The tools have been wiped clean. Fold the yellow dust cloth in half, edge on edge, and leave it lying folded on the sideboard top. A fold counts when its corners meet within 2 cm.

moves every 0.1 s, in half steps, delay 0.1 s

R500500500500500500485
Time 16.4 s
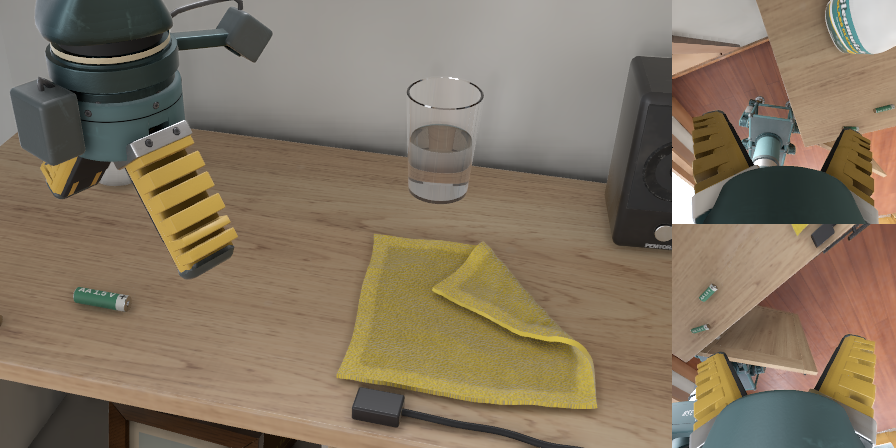C533 R471576364500600500574500432087e406480336 L401573458500600500574500432087e329483443

R520512518502498498500
R552532547505496495470
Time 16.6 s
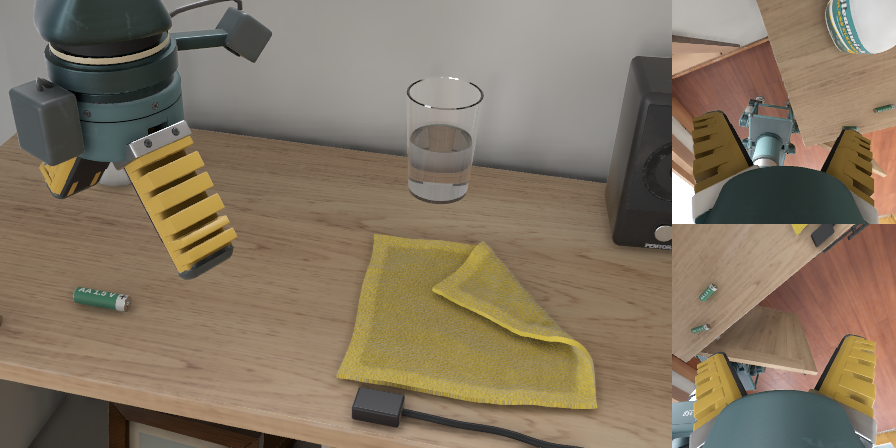C533 R471576364500600500574500432087e406480336 L401573458500600500574500432087e329483443

R572546567507496495500
R579550570509496494460
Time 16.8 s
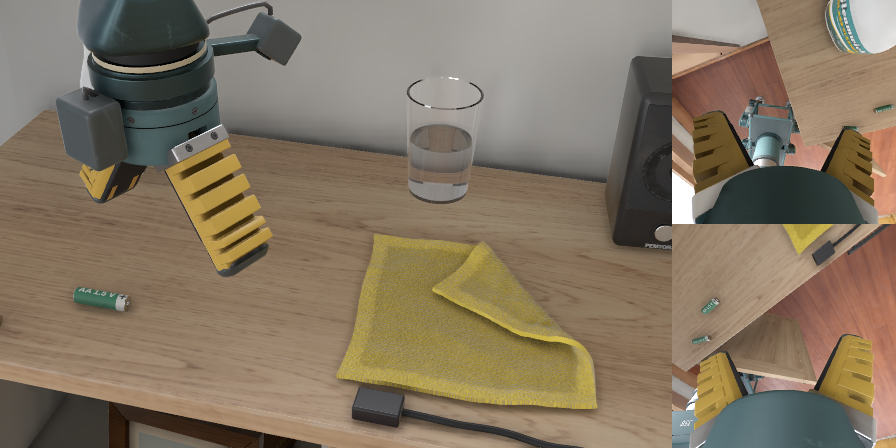C533 R477581370502600502575500434077e410484339 L401573458500600500574500432087e329483443

R579548570509494492475
R577546568509494492480
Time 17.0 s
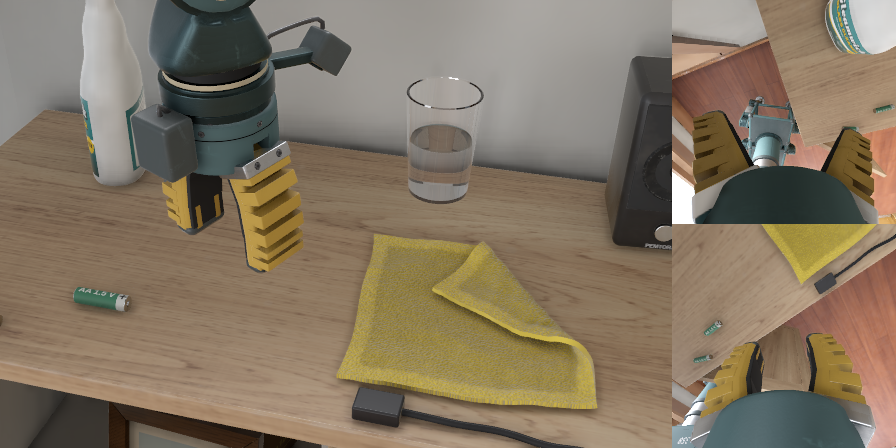C533 R486586378504600505576501435044e417491343 L401573458500600500574500432087e329483443

R575548569509496492500 L500500500
R571548561507496493490
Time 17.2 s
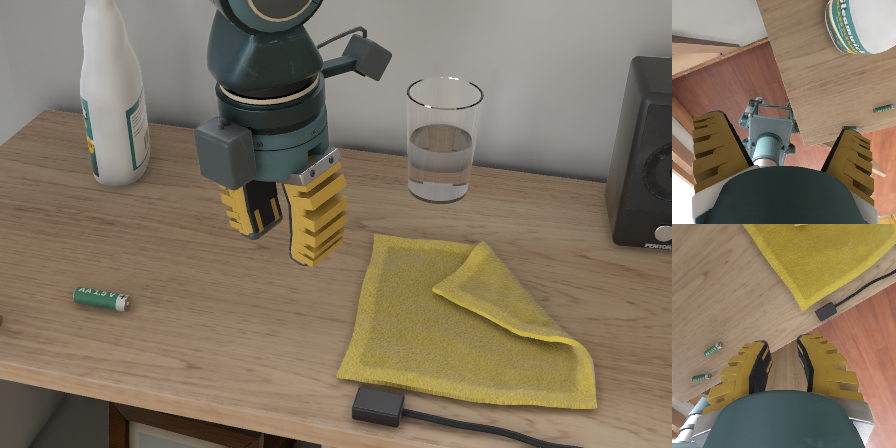C533 R494591385506599509578501437028e423499348 L401573458500600500574500432087e329483443

R567546558507496493500
R560544555507498493500
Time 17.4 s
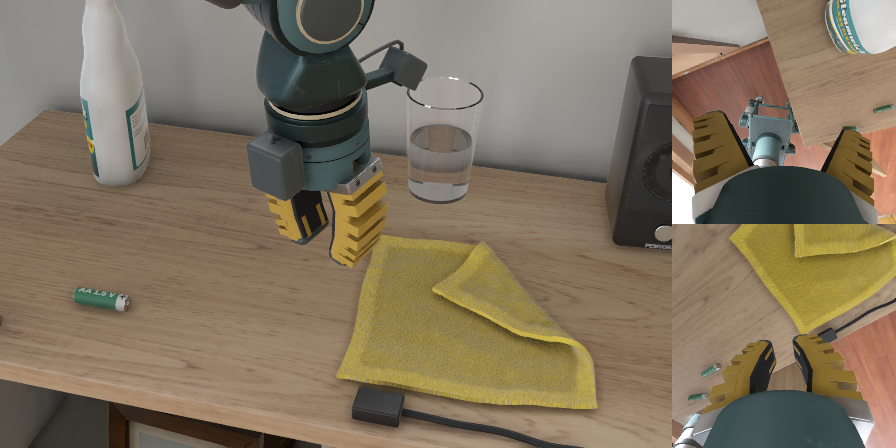C533 R501596392508599511579501438022e428508352 L401573458500600500574500432087e329483443

R552544547505498495500
R542544537
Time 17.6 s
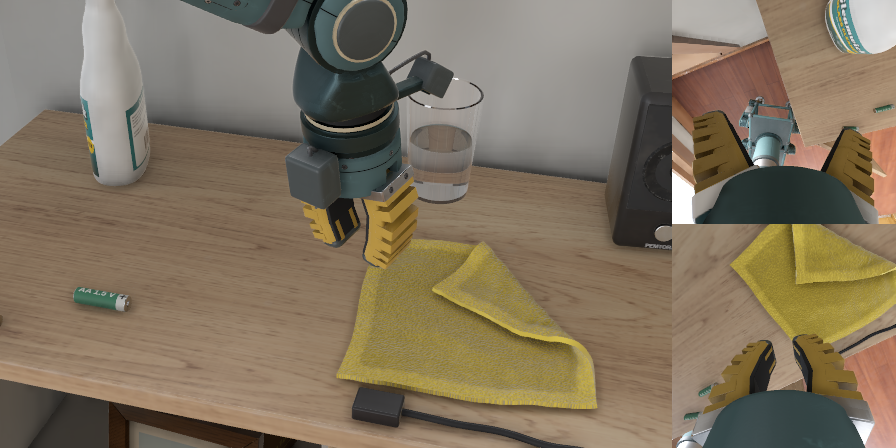C533 R507601398510599513579501439022e432517357 L401573458500600500574500432087e329483443

R527532521
R510516510
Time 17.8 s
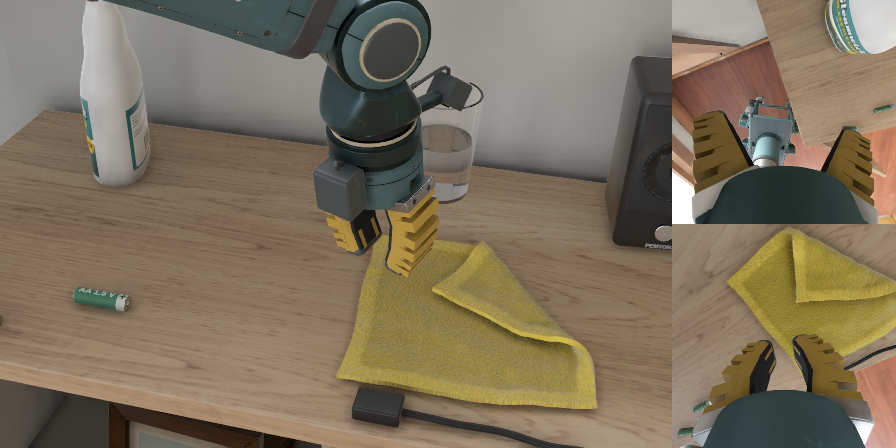C533 R511605401510599514579501439022e434526361 L401573458500600500574500432087e329483443

hold
R500498500
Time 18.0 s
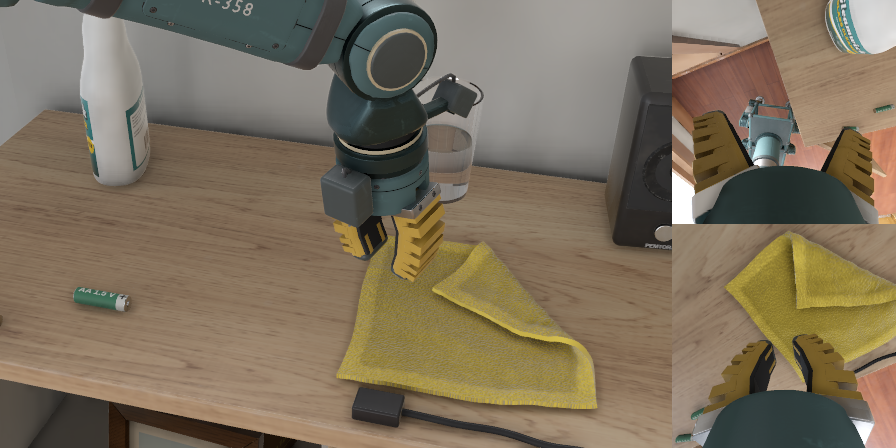C533 R512606402510599514579500439022e434530362 L401573458500600500574500432087e329483443

hold
R502514500
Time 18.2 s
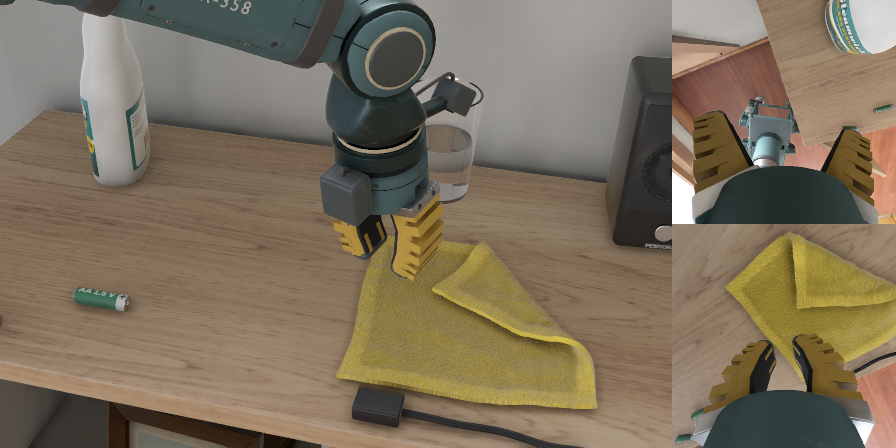C533 R512606402510599514579500439022e434530362 L401573458500600500574500432087e329483443

R502534500
R502546500
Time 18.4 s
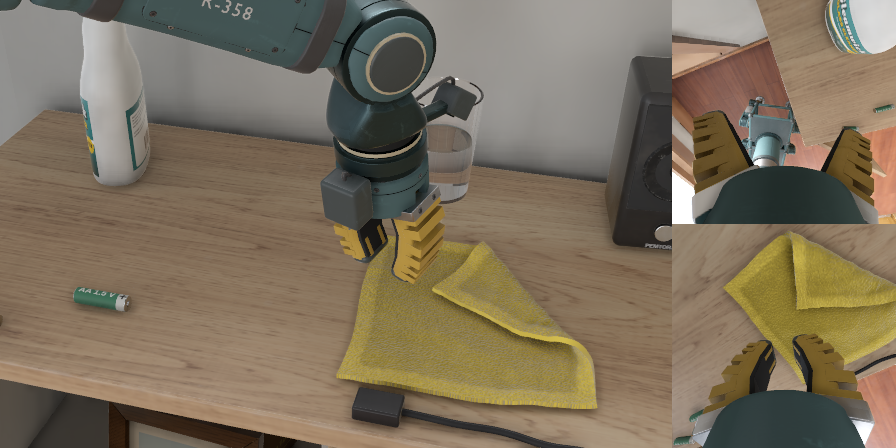C533 R512608402510599514579500439022e435530362 L401573458500600500574500432087e329483443

R502546502
R502538500
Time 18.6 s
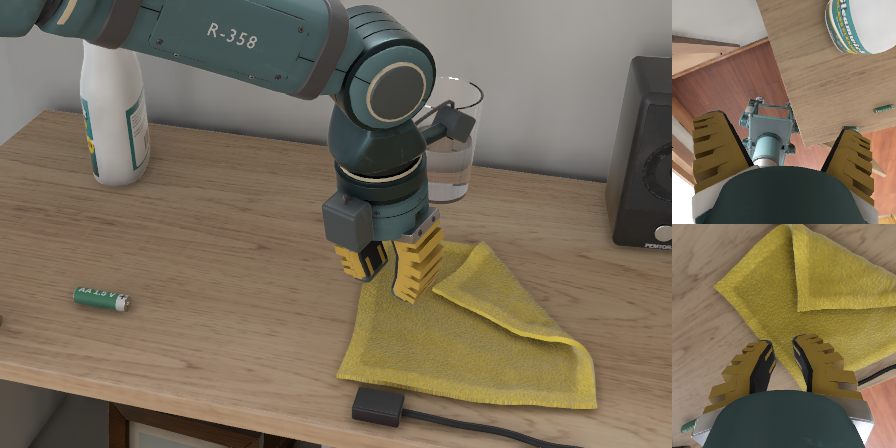C533 R512613402510599514579500439022e435534363 L401573458500600500574500432087e329483443

R500530500
R500522500
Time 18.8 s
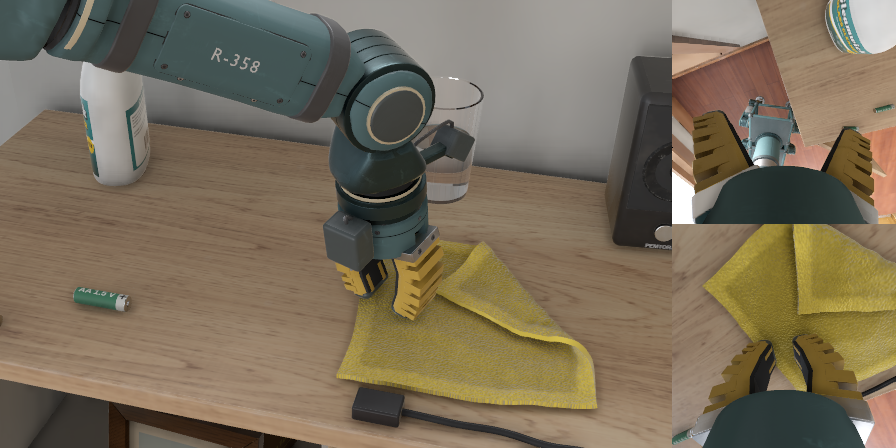C533 R513617402510599514579500439022e436537363 L401573458500600500574500432087e329483443

R500520500
R502514500500500500497
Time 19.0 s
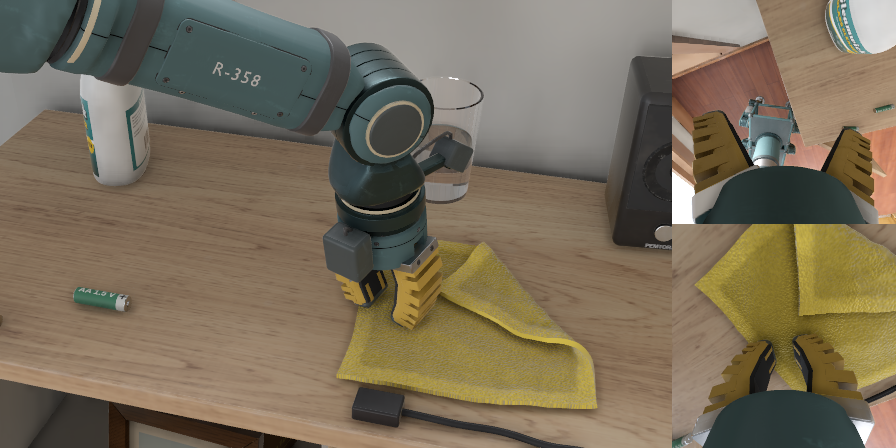C533 R513619402510598514579500439022e436539364 L401573458500600500574500432087e329483443

R500512500500500500506
hold
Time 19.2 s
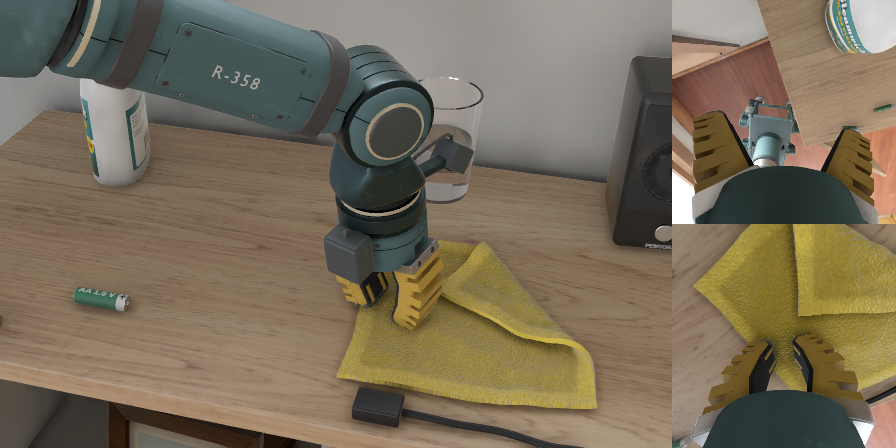C533 R513619402511598514579500439021e436540364 L401573458500600500574500432087e329483443

hold
hold
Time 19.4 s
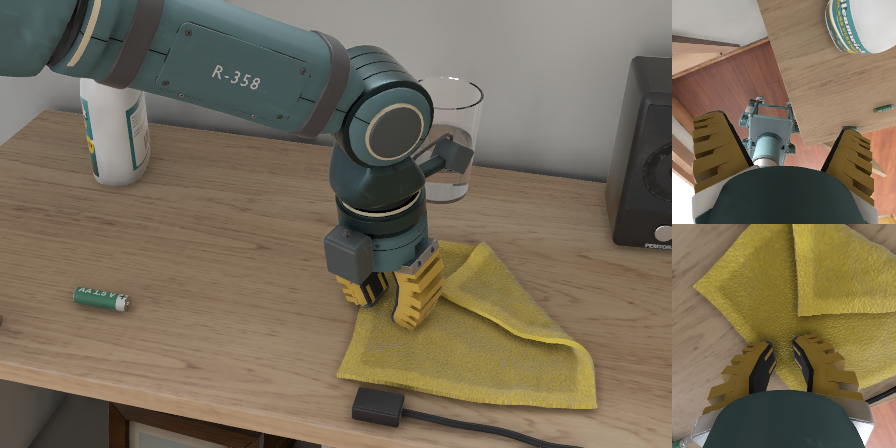C533 R513619402511598514579500439020e436540364 L401573458500600500574500432087e329483443

hold
hold
R479508506500502500500
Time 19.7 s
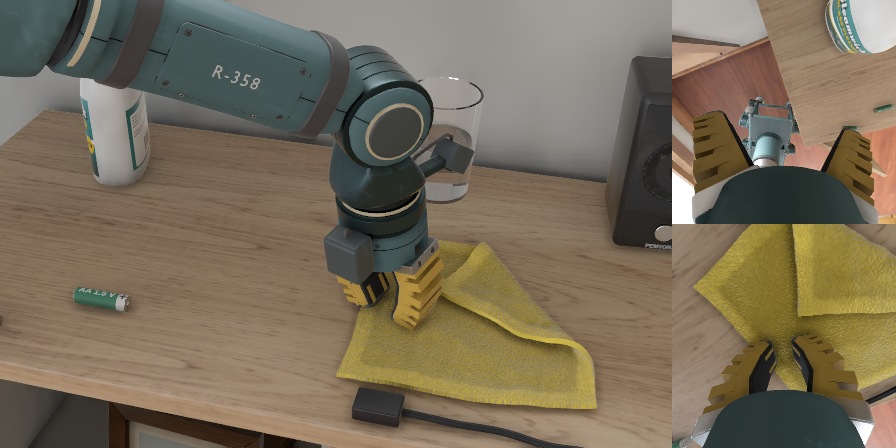C533 R513619402511598514579500439020e436540364 L401573458500600500574500432087e329483443

R458506513500506500500
R440506518500508502509
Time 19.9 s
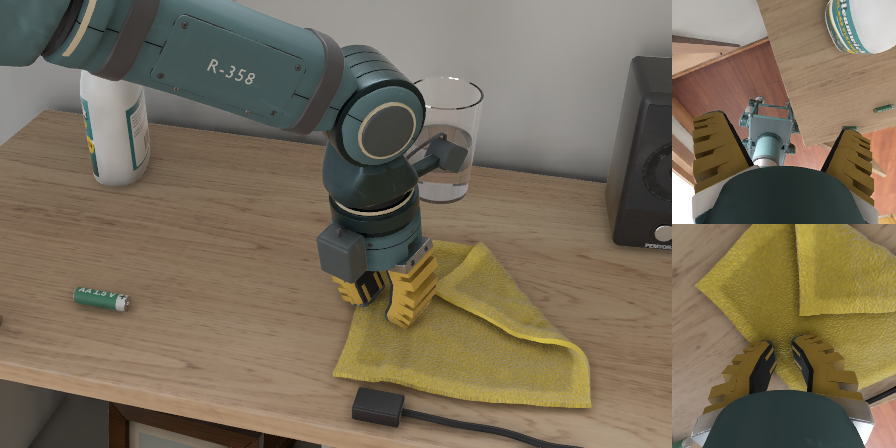C533 R510619403512598514578499438019e436537363 L401573458500600500574500432087e329483443

R432506518500508502500
R429506520498508502500
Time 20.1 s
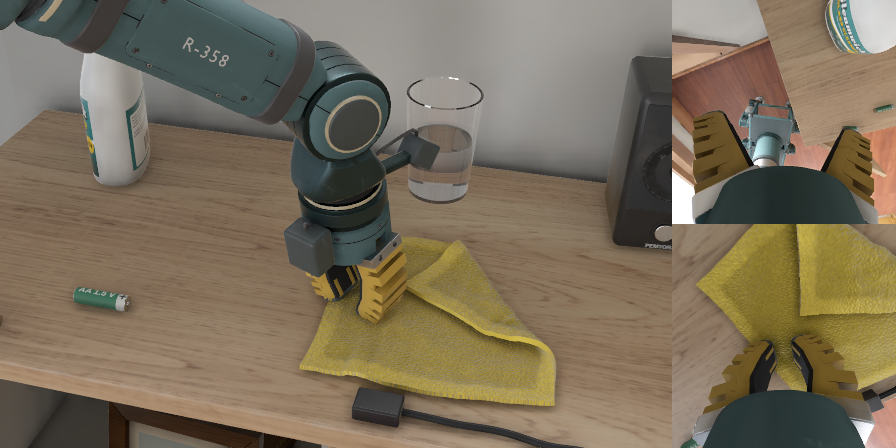C533 R504619404512598514576500435019e434530363 L401573458500600500574500432087e329483443

R426506519498506502500
R425506521500506502507
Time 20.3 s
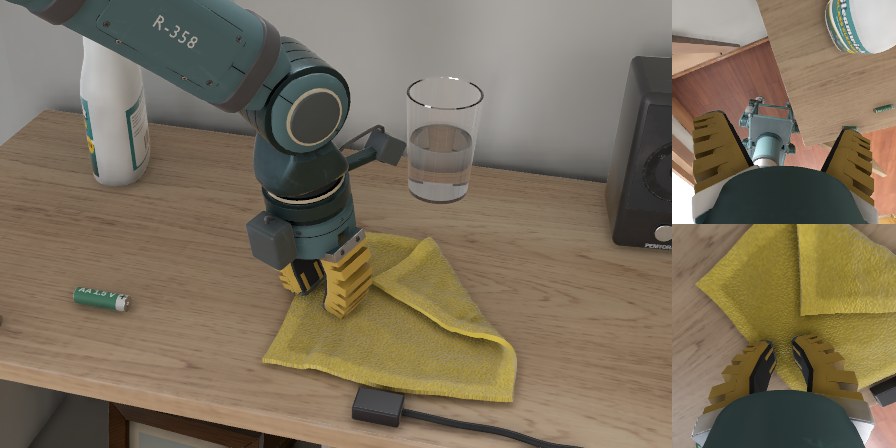C533 R497619406512598513575500433021e432524364 L401573458500600500574500432087e329483443

R428506518500506502500
R442506516
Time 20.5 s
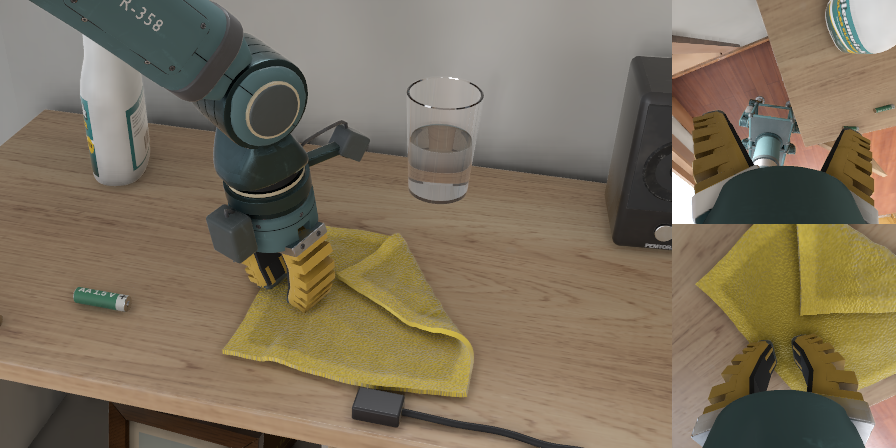C533 R489619408512598513573500432021e430518365 L401573458500600500574500432087e329483443

R456502513500504502500
R471490508
